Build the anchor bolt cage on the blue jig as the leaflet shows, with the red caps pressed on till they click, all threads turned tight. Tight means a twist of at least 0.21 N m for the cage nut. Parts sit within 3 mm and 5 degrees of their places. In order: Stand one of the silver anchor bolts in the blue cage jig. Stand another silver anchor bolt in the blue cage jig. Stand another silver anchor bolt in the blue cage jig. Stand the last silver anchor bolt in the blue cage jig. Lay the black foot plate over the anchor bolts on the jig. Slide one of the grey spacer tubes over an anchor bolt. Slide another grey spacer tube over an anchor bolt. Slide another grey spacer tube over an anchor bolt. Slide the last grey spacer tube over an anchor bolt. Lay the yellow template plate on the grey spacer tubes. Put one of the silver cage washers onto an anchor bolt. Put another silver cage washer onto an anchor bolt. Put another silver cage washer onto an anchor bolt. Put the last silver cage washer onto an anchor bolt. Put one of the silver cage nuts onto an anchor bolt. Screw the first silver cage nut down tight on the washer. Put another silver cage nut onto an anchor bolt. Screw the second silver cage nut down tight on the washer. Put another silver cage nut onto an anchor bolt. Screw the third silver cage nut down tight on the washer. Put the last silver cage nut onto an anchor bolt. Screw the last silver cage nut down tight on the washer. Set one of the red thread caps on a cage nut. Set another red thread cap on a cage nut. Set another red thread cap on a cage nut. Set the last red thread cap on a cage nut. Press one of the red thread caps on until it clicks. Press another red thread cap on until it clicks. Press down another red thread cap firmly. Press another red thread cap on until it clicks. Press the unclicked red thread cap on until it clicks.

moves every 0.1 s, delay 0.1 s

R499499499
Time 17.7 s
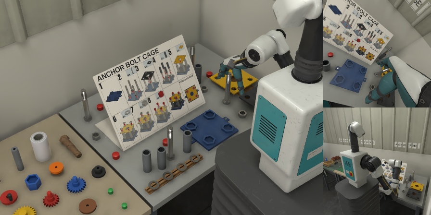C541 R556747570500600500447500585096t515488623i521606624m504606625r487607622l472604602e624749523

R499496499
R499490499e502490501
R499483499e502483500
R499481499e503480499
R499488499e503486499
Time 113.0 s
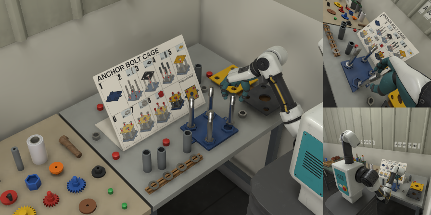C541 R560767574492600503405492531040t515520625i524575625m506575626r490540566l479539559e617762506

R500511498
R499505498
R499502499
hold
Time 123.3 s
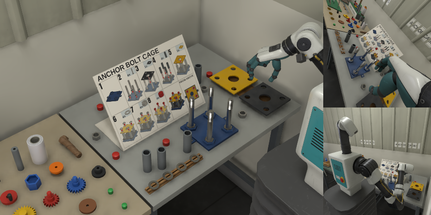C541 R583743574487599505403486521053t515513624i524581626m506581626r490540566l479539559e656738516

R499498498 B490506537
B486507550
B483508560
B481510568
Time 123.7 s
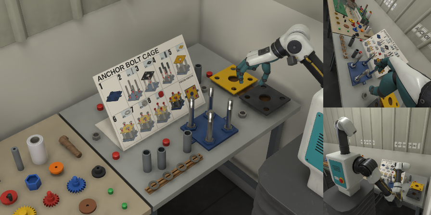C541 R568743566487599503401486509053t515513624i524581626m506581626r490540566l479539559e646738516

B479510573
B478511576
B478511576
B479510574
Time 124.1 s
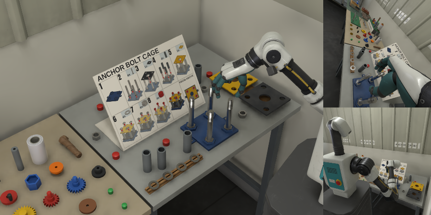C541 R548743549486599501401486491053t515513624i524581626m506581626r490540566l479539559e636738515

B481509569
B483508561
B486508552
B489506540
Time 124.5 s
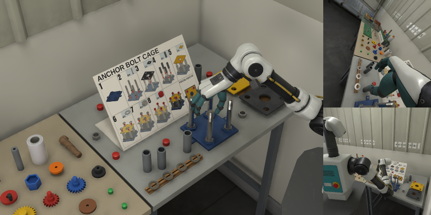C541 R530743527486599498405486471053t515513624i524581626m506581626r490540566l479539559e623738512

B493504526
B496502512
hold
hold
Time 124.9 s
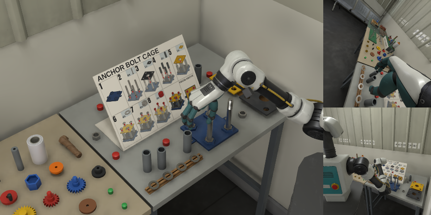C541 R524743516487599497408486463053t515513624i524581626m506581626r490540566l479539559e618738509

hold
hold
hold
hold
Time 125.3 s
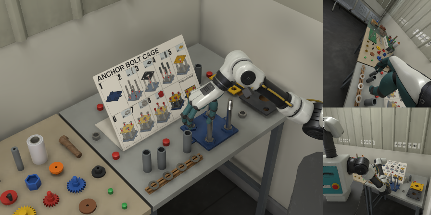C541 R524743517487599497408486463053t515513624i524581626m506581626r490540566l479539559e618738509

hold
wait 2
R500499499
R500499499
hold
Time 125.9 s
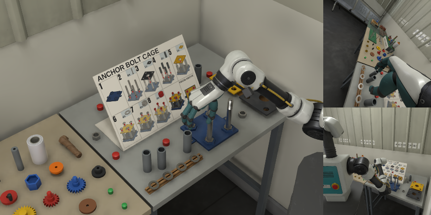C541 R524743517487599497408486463053t515513624i524581626m506581626r490540566l479539559e618738509

R499499499
hold
hold
hold
R504500507501503499500
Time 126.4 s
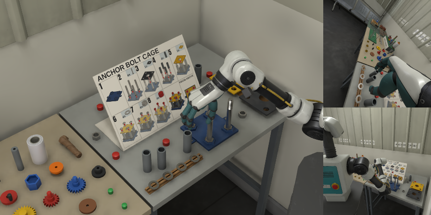C541 R524743517487599497408486463053t515513624i524581626m506581626r490540566l479539559e617738509

R509502516501507498500
R515505527501511497500
R518506534501514496500
R521508541501517495500
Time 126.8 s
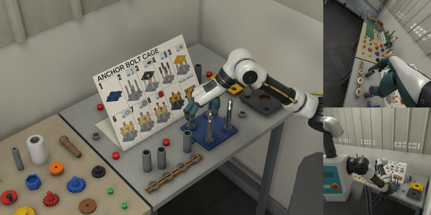C541 R528745525489599499404489473053t515513624i524581626m506581626r490540566l479539559e623735514

R522508544501519494500
R523509547501519494500
R524509547500519494500
R524509548500520494500
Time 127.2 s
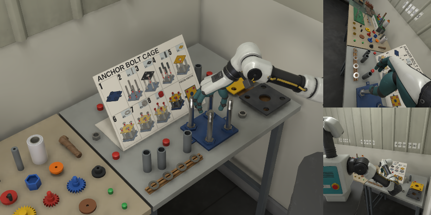C541 R537749542497600501400497497053t515513624i524581626m506581626r490540566l479539559e635726524

R524509547500520494500
R523509547500520494500
R524509547499519494500
R525511546498519494500
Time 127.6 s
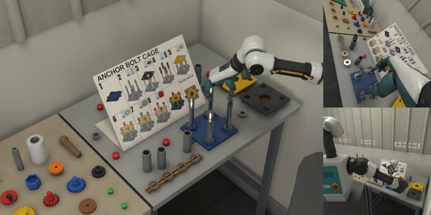C541 R548753564506600499404506526053t515513624i524581626m506581626r490540566l479539559e644713532

R528513545498519494500
R531516540498520494500
R534519537498520495500
R537522531498520495500
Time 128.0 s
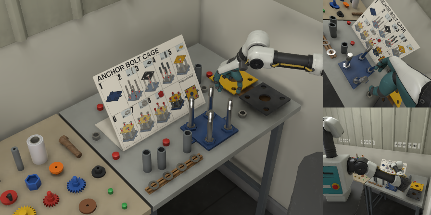C541 R559760580513599493415514550053t515513624i524581626m506581626r490540566l479539559e647707535

R540524526497519495500
R541526521497519495500
R541527519496519496500
R543529517496520496500
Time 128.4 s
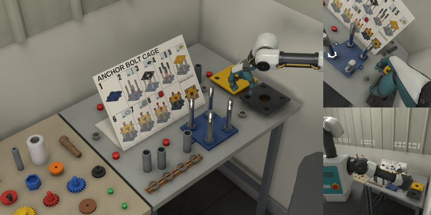C541 R573769588516598486429521567053t515513624i524581626m506581626r490540566l479539559e650704536

R543529516496520496500
R542529516496519496500
R541528515495519497500
R538525514496517497500
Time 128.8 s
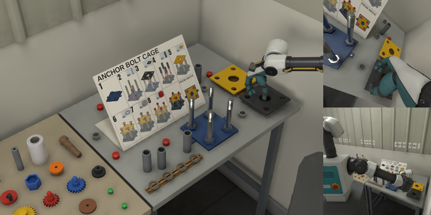C541 R589781595515596476450529582053t515513624i524581626m506581626r490540566l479539559e653704534

R533521511496515498500
R524515508497511498500
R517510506498508499500
R509505503
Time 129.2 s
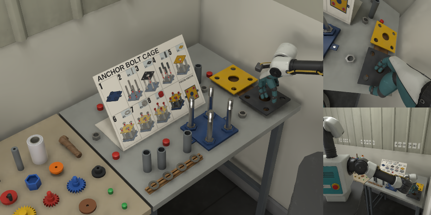C541 R601789600512594468466535588053t515513624i524581626m506581626r490540566l479539559e652708533

hold
hold
hold
R500498498500501500500
R500499499
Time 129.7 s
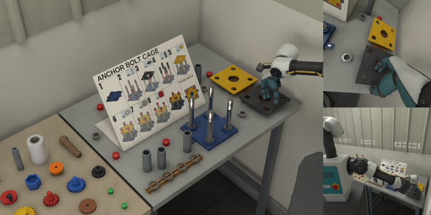C541 R603790600512594467468535588053t515513624i524581626m506581626r490540566l479539559e651709532

R501506501
R501513502500501499500
R500518501
R499517499
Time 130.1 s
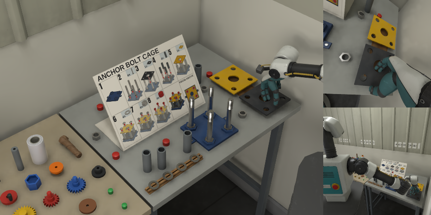C541 R603794601511594467470535589053t515513624i524581626m506581626r490540566l479539559e649712531

R500512496
R501506494
R502501495
hold
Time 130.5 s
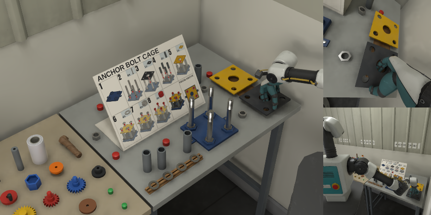C541 R603798601511594467470535589052t515513624i524580625m506581626r490540566l479539559e646717529

R502501497500500500500
R501501497
hold
hold
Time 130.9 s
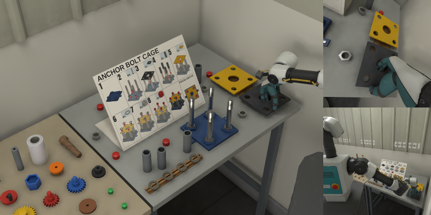C541 R603798600511594468470534589052t515513624i524580625m506581626r490540566l479539559e646717529

Rt500512500i500488500m500488500
hold
Rt500511500i500488500m500487500
Rt500511500i500499500m500499499
Rt500512500
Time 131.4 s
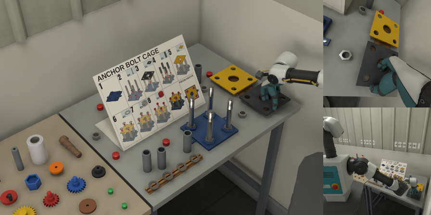C541 R603798600511594467470535589039t515517625i524571626m506572627r490540566l479539559e646717529

Rt501510498i499494498m500493497r500500499l500500499
Rt502519495i499488497m500487496r500500497l500500497
Rt502526492i498484496m499483494l501500497
Rm499485495r500500497
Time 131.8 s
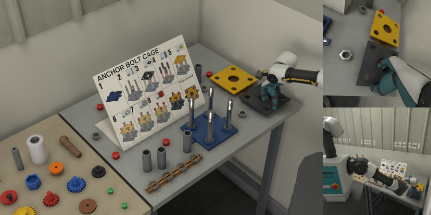C541 R603798600512593466470536588036t515519625i524570625m507571626r490540565l478539558e646717529

Rt502524494i498487497r500500497l501501498
Rm500488496r500500497l500500498
hold
Rr500500497l500500498
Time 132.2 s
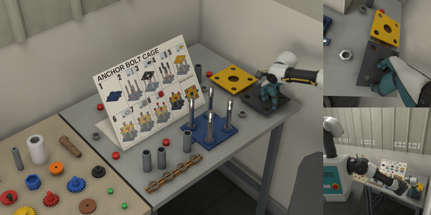C541 R603799600512593466470536588033t515520624i524568625m506569625r490540561l479540555e646717529

R501498498
R501497498
R501494498r500501498l500501498
R501491498
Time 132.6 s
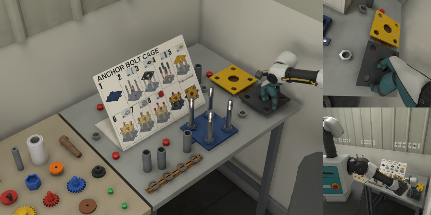C541 R603798600512593466470536588033t515521624i524569625m507569625r490540559l479540553e646716529

R500487498
R499479499t503523494m499486495r499501499l500501499
R496470498
R489461494
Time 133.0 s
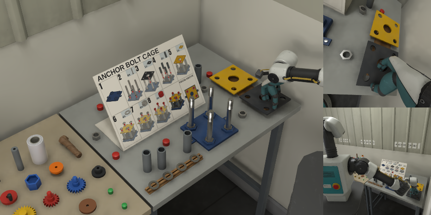C541 R603795599512593465470537588034t514521624i524570626m507571626r490541557l478541551e650712531

R479453488i498485496m499485494r500502499
R470451482502501501500
R465451479
R463453477
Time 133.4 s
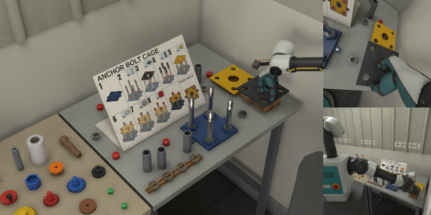C541 R595780595511593466471536589034t515521624i523570626m506570626r490543556l478542551e655698536

R462452478
R463452477501500500500
R463453477
R462456476501500501500
